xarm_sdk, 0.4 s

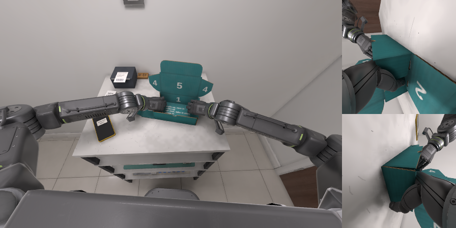R 508 -102 875, 69 -13 -71, 12 99 -7, 40, tips 13 16 105, 18 70 105, 4 66 105, -11 64 102, -23 65 91. L 534 82 869, 76 -8 -64, 18 98 9, 0, tips 14 -36 104, 17 -46 105, 1 -43 105, -9 -41 102, -23 -41 91. Base. Camera 125 4 1356, 59 3 -81, 6 -100 0
right.set_servo_cartesian([508.3, -101.5, 875.1, -174.6, 44.6, 176.8])
right.set_gripper_position(418)
right.move_thumb(13.3, 15.7, 104.5)
right.move_index(17.5, 70.2, 105.4)
right.move_middle(3.9, 65.7, 105.2)
right.move_ring(-10.6, 64.4, 102.3)
right.move_little(-23.1, 64.7, 91.4)
left.set_servo_cartesian([534.3, 81.7, 869.5, 172.4, 49.7, 164.0])
left.set_gripper_position(0)
left.move_thumb(14.0, -36.1, 103.5)
left.move_index(17.0, -46.4, 105.2)
left.move_middle(1.3, -42.6, 105.1)
left.move_ring(-9.2, -40.8, 101.8)
left.move_little(-22.8, -41.0, 91.2)
base.move(0.0, 0.0, 0.0)

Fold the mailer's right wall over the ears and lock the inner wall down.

right.set_servo_cartesian([511.3, -93.0, 884.2, -180.3, 42.0, 171.6])
right.set_gripper_position(400)
right.move_thumb(12.5, 15.4, 104.3)
right.move_index(17.5, 68.0, 105.1)
right.move_middle(3.3, 63.2, 105.2)
right.move_ring(-10.3, 63.8, 102.0)
right.move_little(-23.0, 64.7, 91.4)
left.set_servo_cartesian([536.1, 82.8, 865.1, 172.3, 50.8, 163.8])
left.move_thumb(9.1, -63.1, 87.6)
left.move_index(15.9, -26.9, 95.3)
left.move_middle(4.7, -32.1, 98.6)
left.move_ring(-9.4, -37.5, 99.8)
left.move_little(-22.7, -40.9, 91.2)
base.move(0.0, -0.1, 0.0)
